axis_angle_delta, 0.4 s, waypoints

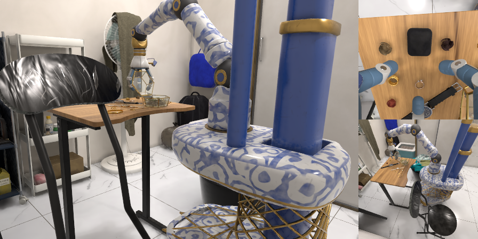R 606 -65 754, -1 0 -100, -83 55 0, 62, tips 0 -39 147, 34 20 147, -34 19 147. Base. Camera -406 757 875, 66 -72 -21, -74 -68 2

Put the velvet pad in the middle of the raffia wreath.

position: -0.5 -3.4 0.0; rotation: 0.07 -0.03 -1.00 1.0; gripper: 6.3; thumb: 0.0 0.0 0.0; index: 0.0 0.0 0.0; middle: -0.1 0.0 0.0
base: 0.0 0.0 0.0
